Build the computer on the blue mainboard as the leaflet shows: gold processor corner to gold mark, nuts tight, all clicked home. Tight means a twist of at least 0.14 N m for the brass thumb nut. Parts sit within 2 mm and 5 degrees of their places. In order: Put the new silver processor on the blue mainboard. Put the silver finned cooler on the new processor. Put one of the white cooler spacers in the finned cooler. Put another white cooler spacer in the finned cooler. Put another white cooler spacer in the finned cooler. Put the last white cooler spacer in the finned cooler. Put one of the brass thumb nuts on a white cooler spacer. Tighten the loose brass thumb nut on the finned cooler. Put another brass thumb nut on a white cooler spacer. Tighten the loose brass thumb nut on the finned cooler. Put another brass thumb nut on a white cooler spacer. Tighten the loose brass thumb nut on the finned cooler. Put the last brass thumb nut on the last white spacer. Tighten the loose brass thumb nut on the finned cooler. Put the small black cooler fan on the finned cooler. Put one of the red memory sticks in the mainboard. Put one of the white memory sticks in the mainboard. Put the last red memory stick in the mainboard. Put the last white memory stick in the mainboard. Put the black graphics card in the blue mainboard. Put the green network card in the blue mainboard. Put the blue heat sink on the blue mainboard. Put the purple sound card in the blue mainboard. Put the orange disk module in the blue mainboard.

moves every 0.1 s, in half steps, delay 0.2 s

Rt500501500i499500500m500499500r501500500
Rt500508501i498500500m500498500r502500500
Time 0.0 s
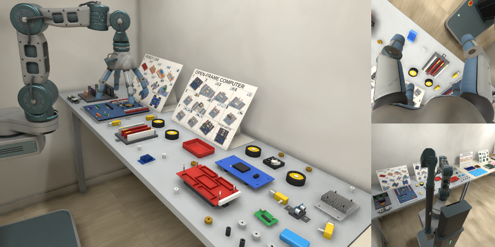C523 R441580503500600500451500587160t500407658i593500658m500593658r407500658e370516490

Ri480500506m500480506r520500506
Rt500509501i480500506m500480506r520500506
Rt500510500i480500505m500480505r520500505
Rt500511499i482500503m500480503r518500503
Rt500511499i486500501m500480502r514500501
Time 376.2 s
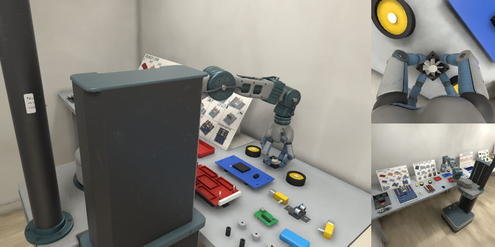C523 R591635486500600500444500583054t500464657i535500657m500537657r463500657e524555464

R474444504e472472504
R451458512500498500500
R426472517
R406482522500498500500
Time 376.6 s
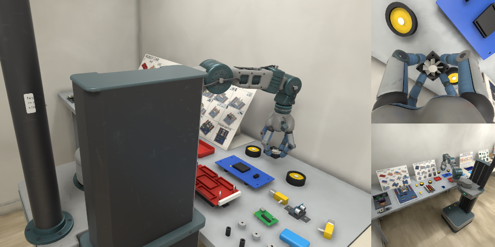C523 R589623487500600500444500583054t500464657i535500657m500537657r463500657e521550464

R392486525498496500500
R386488523
R385488526498496502500
R390488525
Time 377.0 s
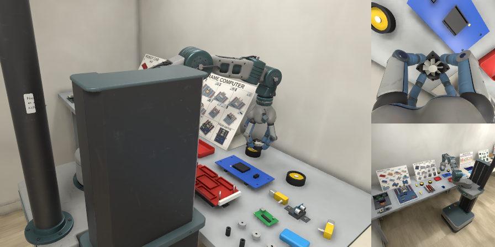C523 R570619491501600500442500582054t500464657i535500657m500537657r463500657e503540467

R400488521500498500500e419470498
R414490517500498500500e431478496
R431492515e449484496
R455496511498498502500
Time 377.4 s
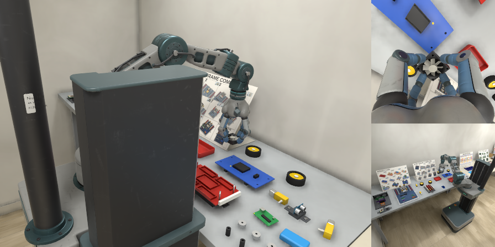C523 R544616497501600501440500580054t500464657i535500657m500537657r463500657e479531467

R475498508
R486498504
hold
hold
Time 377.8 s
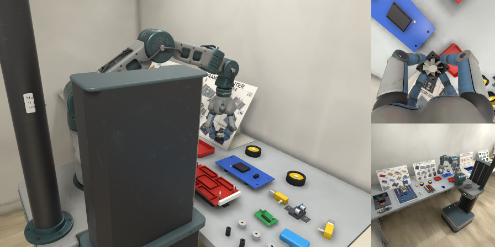C523 R536615499501600500440500580054t500464657i535500657m500537657r463500657e474529466

hold
hold
B502500500
Rt500520493i472501487m501468486r532501486 B510500502
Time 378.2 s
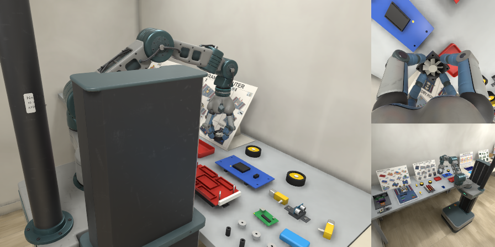C523 R535615499500600500440500580054t500464657i535500657m500537657r463500657e474529466

B520500505
B531500509
B540501512
Ri472501487m501468485r532501486 B548501514
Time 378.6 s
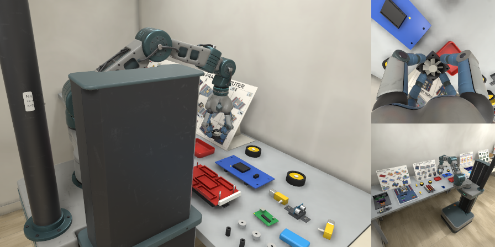C523 R531615505500600500439500579054t500464657i535500657m500536658r463500657e469529473

Ri472501487m501468485r532501486 B555501514
Ri472501488m501468486r532501486 B560501514
Ri472501488m501468486r532501486 B564501516
Ri472501488m501468486r532501486 B566501516
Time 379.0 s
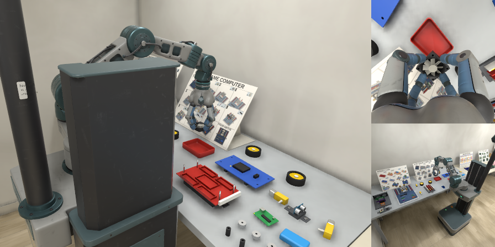C523 R512615525500600500436500577054t500464657i535500657m500536657r463500657e450529492

Ri472501488m501468486r532501486 B565501516
Ri472501488m502468486r532501486 B563501516
Ri472501488m502468486r532501486 B559501515
Ri472501488m502468486r532501486 B553501513
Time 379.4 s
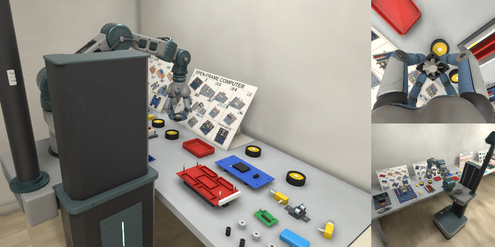C523 R487615551500600500432500573054t500464657i535500657m500536657r463500657e427529514

Ri472501488m502468486r532501486 B546501511
R502500498i472501488m502468486r532501486 B538500509
Ri472501488m502468486r532501486 B529500506
Ri472501488m502468486r532501486 B519500505
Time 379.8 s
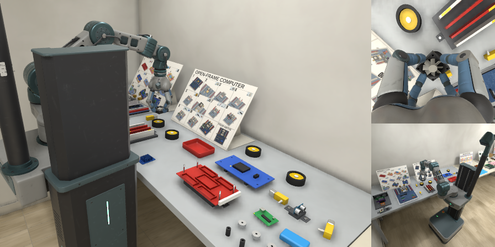C523 R466615570500600500429500570054t500464657i535500657m500536657r463500657e409529530

Ri472501488m502468486r532501486 B509500503
Ri472501488m502468486r532501486 B506500499
Ri472501488m502468486r532501486 B513500496
Ri472501488m502468486r532501486 B524500493
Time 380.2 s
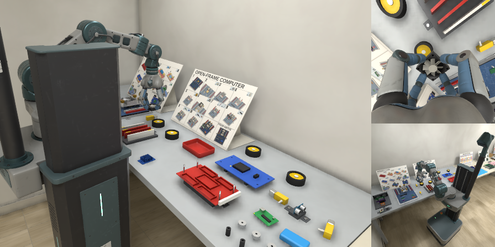C523 R460615575500600500428500570054t500464657i535500657m500536657r463500657e405529534

Ri472501488m502468486r532501486 B534500491
Ri472502488m502468486r532501486 B543500488
Ri472502488m502468486r532502486 B551499485
Ri472502488m502468486r532502486 B557499483
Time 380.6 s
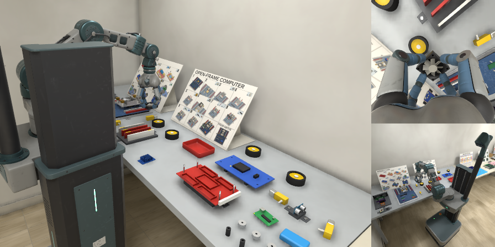C523 R455615581500600500429500571054t500464657i535500657m500536657r463500657e399529540

Ri472502488m502468486r532502486 B562499484
Ri472502488m502468486r532502486 B565499484
Ri472502488m502468486r532502486 B565499483
Ri472502488m502468486r532502486 B564499484
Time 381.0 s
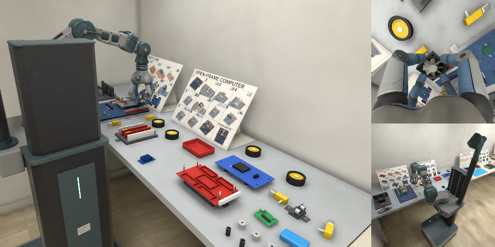C523 R441615598500600500433500574054t500464657i535500657m500536657r463500657e382529563

Ri472502488m502468486r532502486 B561499484
Rt500519493i472502488m502468486r532502486 B557499485
Ri472502488m502468486r532502486 B550499487
Ri472502488m503468486r532502486 B542500490
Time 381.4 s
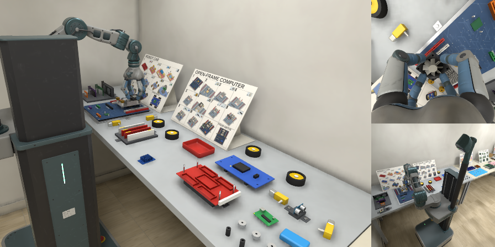C523 R429615615500600500437500578054t500464657i535500657m500536657r463500657e368529583

Ri472502488m503468486r532502486 B534500493
Ri472502488m503468486r532502486 B524500494
Ri472502488m503468486r532502486 B513500495
Ri472502488m503468486r532502486
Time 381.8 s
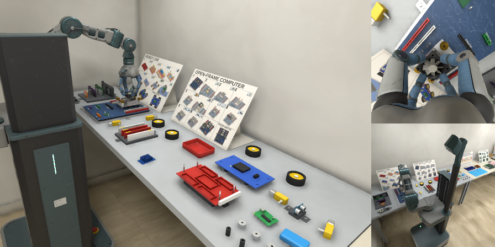C523 R421615627500600500439500580054t500464657i535500657m500536657r463500657e360529595

Ri472502488m503468486r532502486
Ri472502488m503468485r532502485
Ri472502488m503468485r532502485
Ri472502488m503468485r532502485
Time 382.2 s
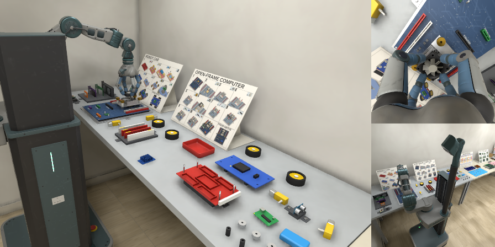C523 R421615628500600500440500580054t500464657i535500657m500536657r463500657e360529595

Ri472502488m503468486r532502486
Ri472502488m503468486r532502486
Ri472502488m503468486r532502486
Ri472502488m503468485r532502485
Ri472502488m503468485r532502485
Ri472502488m503468485r532502485
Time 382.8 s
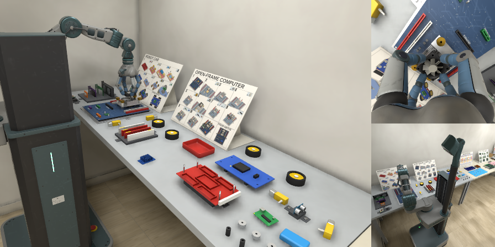C523 R421615628500600500440500580054t500464657i535500657m500536657r463500657e360529595

R498504502i472502488m503468485r532502485
R494508503502500502500i472502488m503468485r532502485
R494510503i472502488m503468485r532502485
R498510500i472502488m503468485r532502485
R500506500i472502488m503468485r532502485
Ri472502487m503468485r532502485
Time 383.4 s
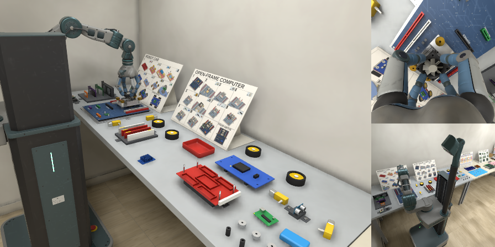C523 R420617628499600501440499580054t500464657i535500657m500536657r463500657e360530595

Ri472502487m503468485r532502485
Ri472502487m503468485r532502485
R500500500i472502488m503468485r532502485
Ri472502487m503468485r532502485
Ri472502487m503468485r532502485
Ri472502487m503468485r532502485
Ri472502487m503468485r532502485
Ri472502487m503468485r532502485
Ri472502487m503468485r532502485
R500504500i472502487m503468485r532502485
R498510502i472502487m503468485r532502485
R498512502i472502487m503468485r532502485
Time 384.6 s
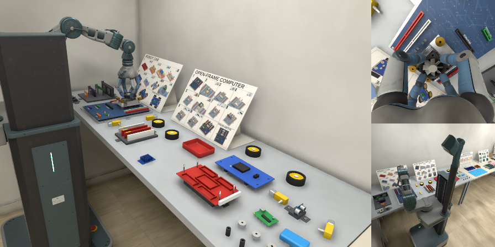C523 R420618628499600501440499580054t500464657i535500657m500536657r463500657e360530595

R500512502i472502487m503468485r532502485
R500510500i472502487m503468485r532502485
R500506500i472502487m503468485r532502485
R500504500i472502487m504468485r532502485
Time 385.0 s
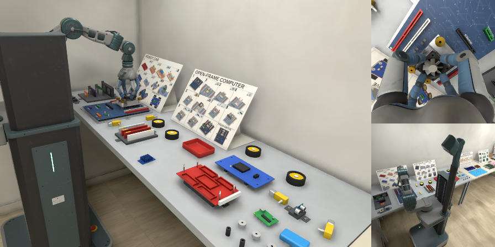C523 R420620629499600501440499580054t500464657i535500657m500536657r463500657e361531596

R500506500i472502487m504468485r532502485
R500506500i472502487m504468485r532502485
R500506500i472502487m504468485r532502485
R500508500i472502487m504468485r532502485
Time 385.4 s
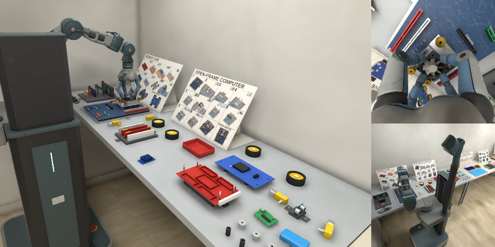C523 R420622629499600501440499580054t500464657i535500657m500536657r463500657e361531596

R500510500i472502487m504468485r532502485
R500514500i472502488m504468485r532502485
R500518500i472502488m504468485r532502485
R500522500i473502489m504468486r532502486
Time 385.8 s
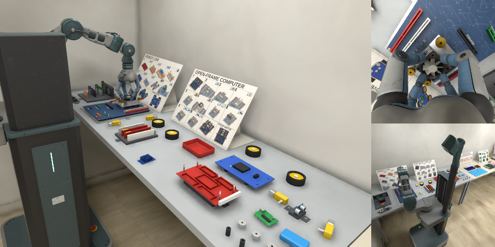C523 R420622629500600501440499580053t500464657i535500657m500536657r463500657e361531596

R500526500t500520492i472500487m500469486r531500487
hold
R500522500
R500510500
R500496500
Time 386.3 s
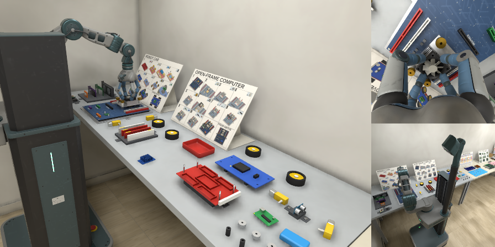C523 R420623629500600501440499580053t500464656i535500656m500536657r463500657e361532596

R500492500
R500492500
hold
R500492500
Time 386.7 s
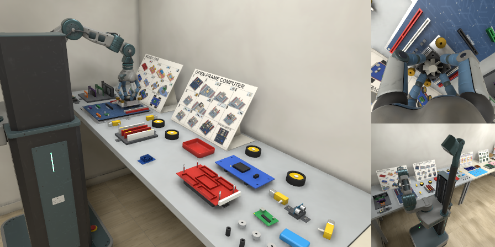C523 R420622629499600501440499580053t500464656i535500656m500536657r463500657e361531596

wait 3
R500496500t500511497i484500495m500482494r518500494
R500498500t500501500i498500500m500498500r502500500
R500500500t500498500i502500500m500502500r498500500
R500498500t500496500i504500500m500504500r496500500
R500488500t500494500i506500500m500507500r494500500
R500476498t500494500i507500500m500507499
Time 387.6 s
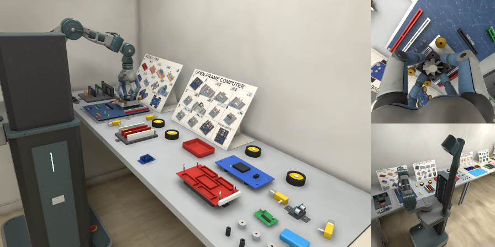C523 R420622629500600501440499580058t500462657i538500657m500539658r461500658e361531596

R498462498i505500500m500504499
R498452500
R500460500
R500476500
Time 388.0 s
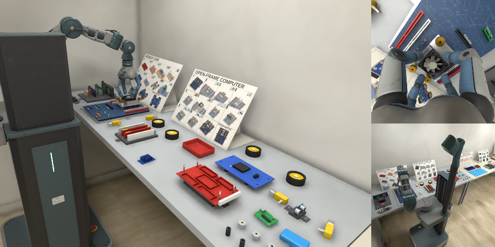C523 R420616629500600501440499580070t500456657i544500657m500545657r456500657e359528595

R500490500
hold
hold
Rt500487500i511500500m500495501r490500500
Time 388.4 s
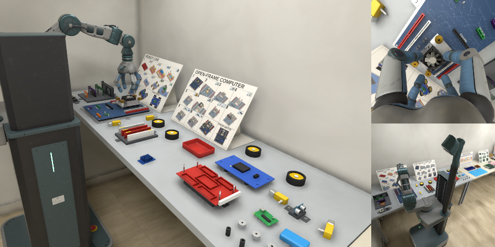C523 R420611629500600501440499580070t500455657i545500657m500545657r456500657e359527595

Rt500479501i512500501m500495502r488500501
Rt500479501i512500501m500488497r488500501
Rt500487500i512500500m500488497r488500500
Ri512500500m500488497r488500500
Ri512500499m500489496r488500499
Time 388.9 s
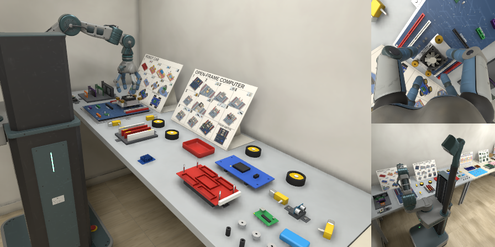C523 R420611629499600501440499580083t500435658i556500658m500537657r445500658e359527595

Ri509500500m500489496r489500500
Ri507500500m500489496r491500500
Ri505500500m500489495
Ri505500500m500489495r494500500
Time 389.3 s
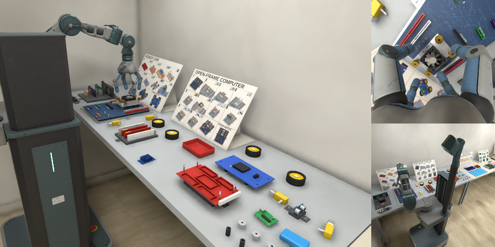C523 R420611629499600501440499580075t500432657i567500657m500526653r433500658e359527595

Ri505500500m500490494r495500500
Rm500490494r495500500
R500500498i504500501m500490494r495500500
R502500490i504500500m500491493r495500500
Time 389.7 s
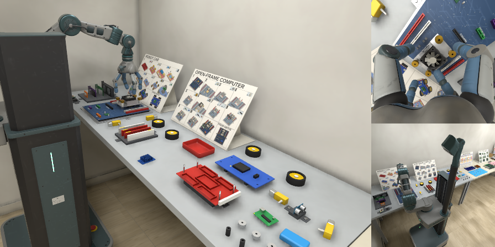C523 R420611629499600501440499580061t500432657i574500658m500512647r425500658e359527595

R505502479i504500500m500491493r495500500
R512504458i504500500m500491493r495500500
R519506436i504500500m500492492r495500499
R523506414i504500500m500492492r495500499e506500461
